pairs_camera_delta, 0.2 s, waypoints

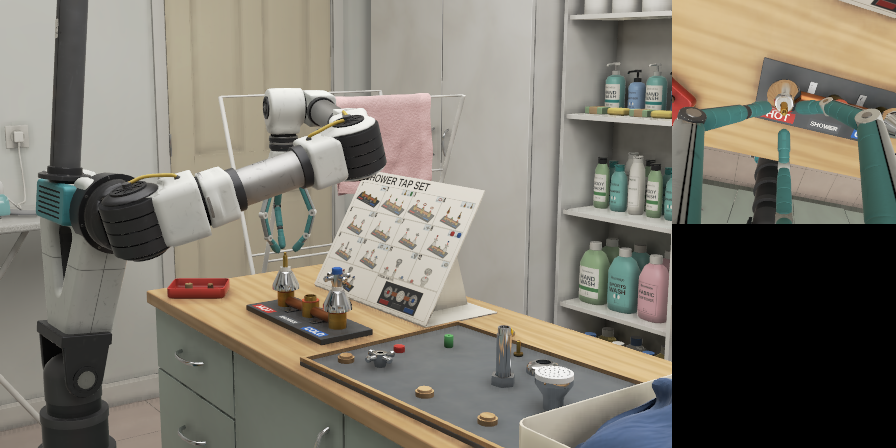R -107 46 1996, 1 98 18, 30 17 -94, 32, tips 0 -23 199, 19 11 200, -19 11 200. Base. Camera 1430, -1 -98 -18

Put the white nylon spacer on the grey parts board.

position x=+1 y=+32 z=+6 grip=+1 thumb thumb_x=+0 thumb_y=+0 thumb_z=+0 index index_x=+0 index_y=+0 index_z=+0 middle middle_x=+0 middle_y=+0 middle_z=+0 | base forward=+0 left=+0 turn_left=+0.0
